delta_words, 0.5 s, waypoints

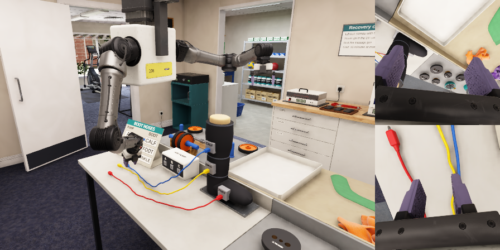R -327 622 1263, -28 89 35, 79 0 61, 42. L 414 182 1346, 4 100 -9, 94 -7 -32, 94. Base. Camera 1517, 0 30 95, 100 0 0

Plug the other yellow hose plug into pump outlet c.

R left 54 down 14 away 86 ccw 13 L right 0 B500500500
